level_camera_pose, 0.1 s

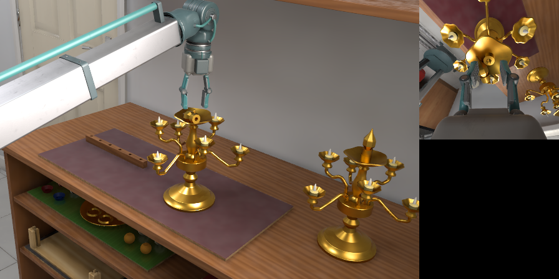R -11 417 1166, -1 100 0, 95 0 31, 42. Base. Camera 721, 3 41 91, 100 -7 0
R497604542499600500595500531042 B500500500

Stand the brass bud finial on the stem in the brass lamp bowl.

R497604542500600500564500577042
